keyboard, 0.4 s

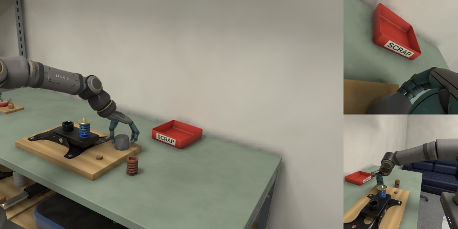R -139 440 937, 0 100 0, 97 0 26, 51, tips 13 10 104, 17 73 105, 3 73 105. Base. Camera 493, 2 34 94, 100 -7 0

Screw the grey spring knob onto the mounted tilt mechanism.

> f1 x24 thumb 1 16 -4 index 0 -8 -1 middle 0 -2 -1
